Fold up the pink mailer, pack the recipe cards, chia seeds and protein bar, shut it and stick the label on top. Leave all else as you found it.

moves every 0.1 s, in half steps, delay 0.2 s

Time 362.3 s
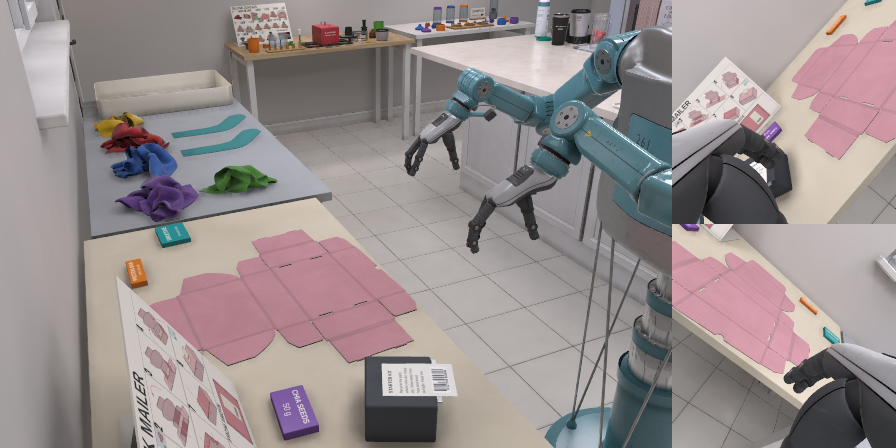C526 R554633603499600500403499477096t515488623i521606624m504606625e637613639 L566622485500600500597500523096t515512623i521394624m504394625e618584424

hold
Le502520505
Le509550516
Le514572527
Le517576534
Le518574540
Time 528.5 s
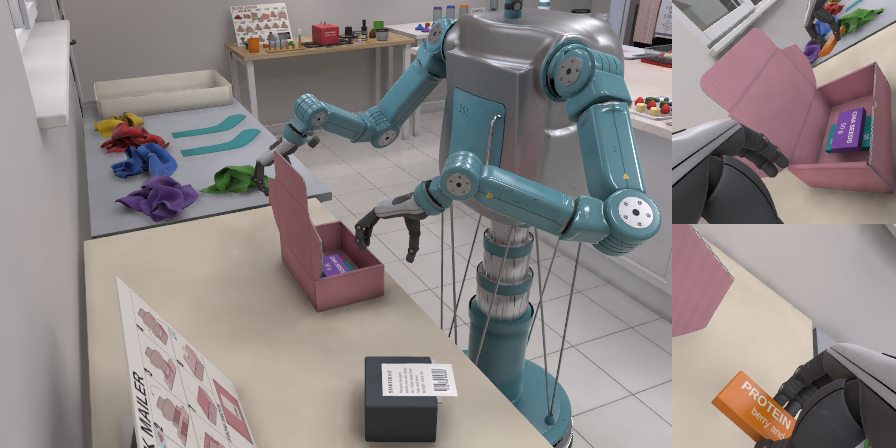C526 R455646608500600500400500491031t515521624i521567626m504568625e524624662 L517637508484599507591517461077t515499624i521407626m504407625e613613479

R566494416501486497500e505508456
R559500412502486499500e502506451
R555506408500486500500
R551510407499488498500
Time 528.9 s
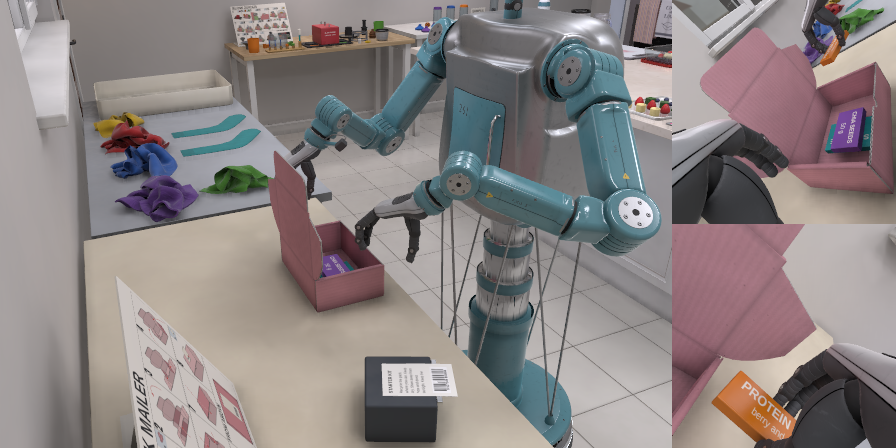C526 R470644591500600501402500482031t515521624i521567626m504568625e527627654 L517637508484599507591517461077t515499624i521407626m504407625e613613479

R547510405499488498500e489490450
R547512405500486500500e471478460
R545516405498486501500e482480454
R545516405497488499500e502490440
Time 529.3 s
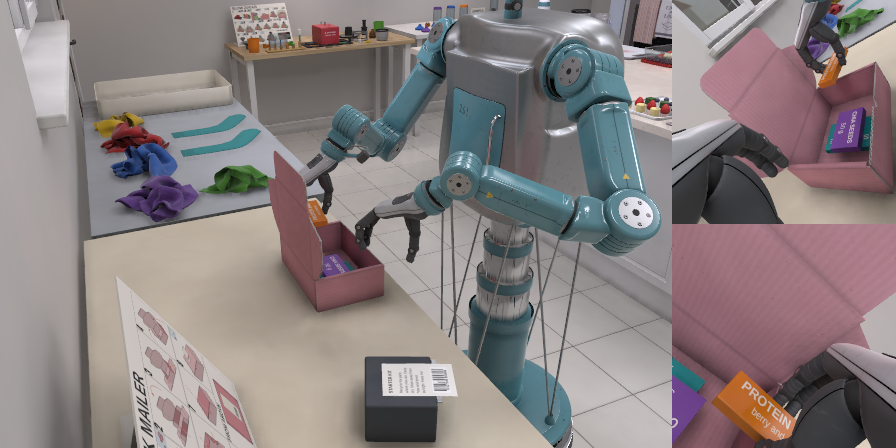C526 R480646571500600501404500473031t515521624i521567626m504568625e527627643 L517637508484599507591517461077t515499624i521407626m504407625e613613479

R543512411497488499500
R529508443500492500500
hold
hold
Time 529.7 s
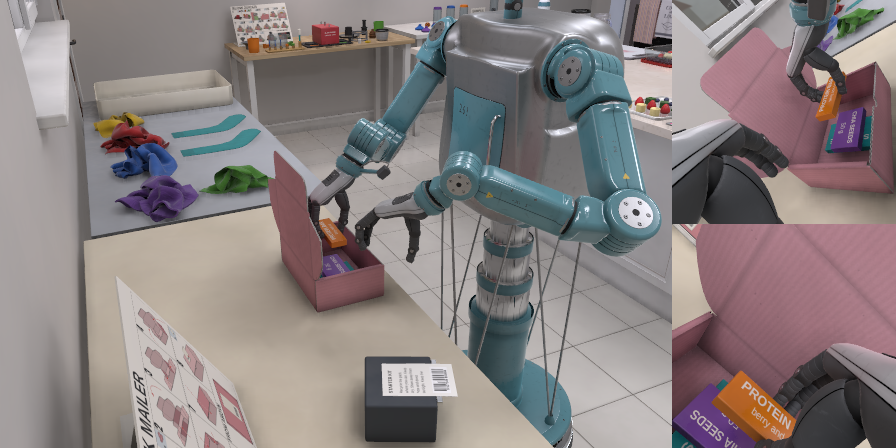C526 R489649553500600500407500464031t515521624i521567626m504568625e525624632 L517637508484599507591517461077t515499624i521407626m504407625e613613479

hold
R500500500
R497516493500498500500
R489542481
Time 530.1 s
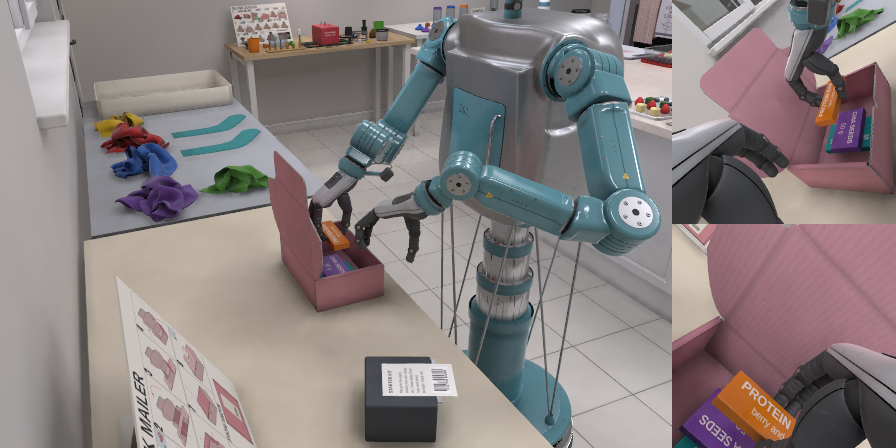C526 R490650552500600500407500464031t515521624i521567626m504568625e526624629 L517637508484599507591517461077t515499624i521407626m504407625e613613479

R488562479500498500500
R493564485
R498554496498498501500
R500540500
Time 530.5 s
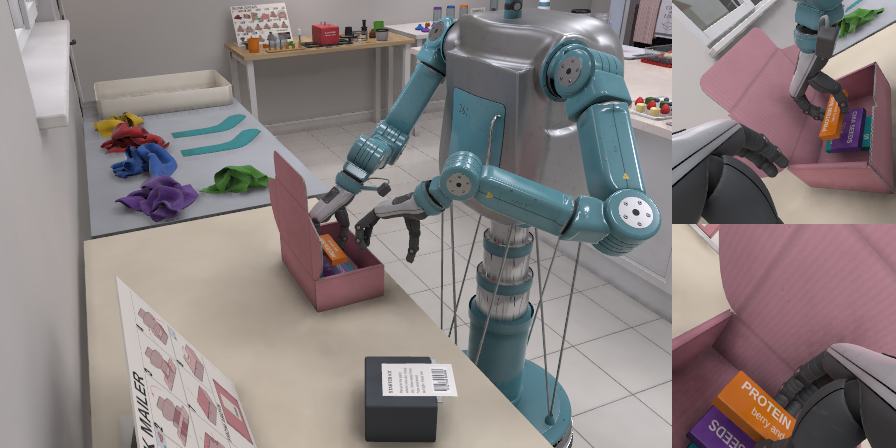C526 R488659548500600500407500463031t515521624i521567626m504568625e527624628 L517637508484599507591517461077t515499624i521407626m504407625e613613479

R501524502t500506499i500495499m500498499
R500510500t500501500i500499500m500499500
Rt500499500i500501500m500501500
Rt500499500i500502500m500502500
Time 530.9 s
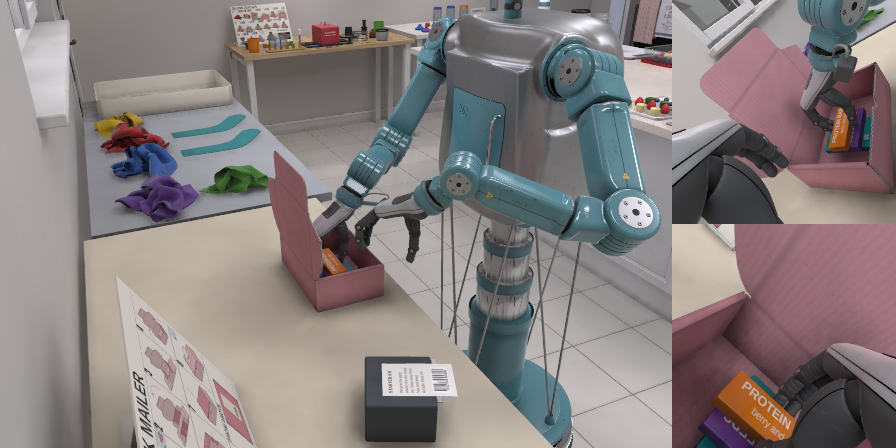C526 R488666548500600499408500462032t515520624i521567626m504568625e529626629 L517637508484599507591517461077t515499624i521407626m504407625e613613479

Rt500499500i500503500m500503500
Rt500498500i500504500m500504500
Rt500494500i500512500m500507500
Rm500506500
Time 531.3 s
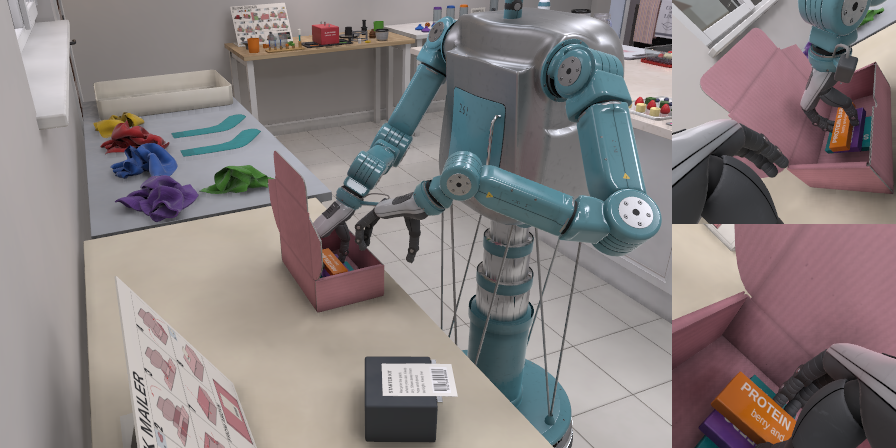C526 R488666548500600499408499462036t515518624i521568626m504570625e529626629 L517637508484599507591517461077t515499624i521407626m504407625e613613479

Ri500506500
Rt500497500i500500499
Ri500498500
Rt500502500i500499500
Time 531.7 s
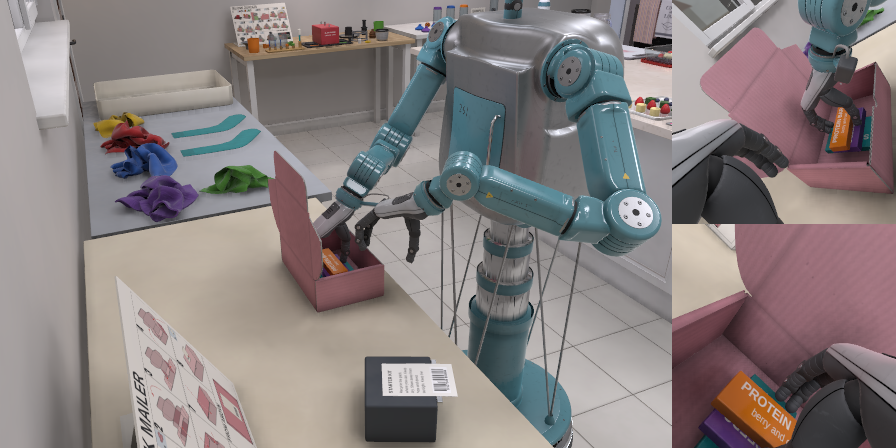C526 R488666548500600500408500462050t515513624i521579626m504577625e529626629 L517637508484599507591517461077t515499624i521407626m504407625e613613479

Rt500504500
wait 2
R500454504t500503500 L491502500494510511500t500494500i500504500m500505500
R500414509501498502500t501500500i500502500m500503500e476486504 L479504498486520524500t500489500i500510500m500511500
R497410517500488509500t500498500e469484518 L477504497484524529500t500488500i500510500m500512500
